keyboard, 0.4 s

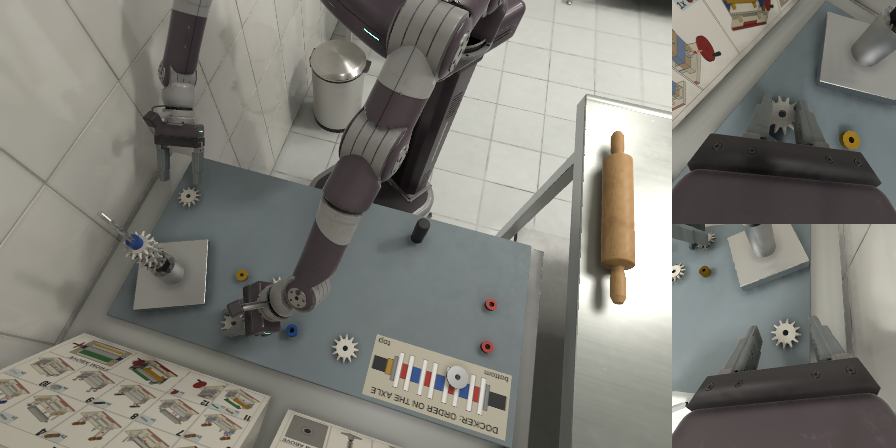R -354 772 481, -8 67 -74, -99 0 11, 67. L -211 813 158, -74 66 -12, -16 1 99, 33. Base. Camera 849, 1 91 42, 100 -1 0

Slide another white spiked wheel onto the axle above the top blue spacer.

L> a3 r48 w5 x2
